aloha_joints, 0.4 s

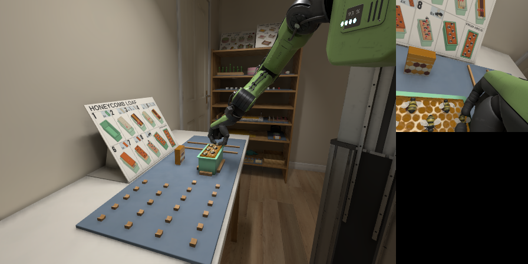R joints -47 55 130 -82 115, 235 -402 77, 6 4 -100, 31 -95 -2, 5, tips 18 32 106, 18 60 108, 7 44 68, -10 41 61. Torso joints 813. Base. Camera 604 262 330, -38 -89 -25, -92 39 -1
[-0.818, 0.956, 2.277, -1.426, 2.013, 0.06, 0.018, 0.032, 0.106, 0.018, 0.060, 0.108, 0.007, 0.044, 0.068, -0.010, 0.041, 0.061, 0.813, 0.000, 0.000, 0.000]

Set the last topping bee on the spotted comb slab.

[-0.819, 0.957, 2.278, -1.426, 2.013, 0.08, 0.018, 0.030, 0.107, 0.018, 0.062, 0.108, 0.007, 0.044, 0.068, -0.010, 0.041, 0.061, 0.813, 0.000, 0.000, 0.000]
